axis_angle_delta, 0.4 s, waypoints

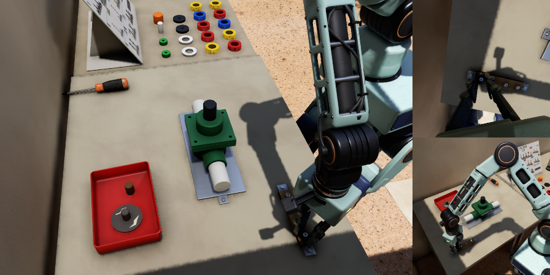R 384 280 34, -1 -1 -100, 30 -95 1, 21. Base. Camera 726 516 717, -27 -62 -74, -92 40 1

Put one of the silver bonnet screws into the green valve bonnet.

position: 0.0 0.0 0.0; rotation: 0.87 -0.50 0.00 0.5; gripper: 0.0
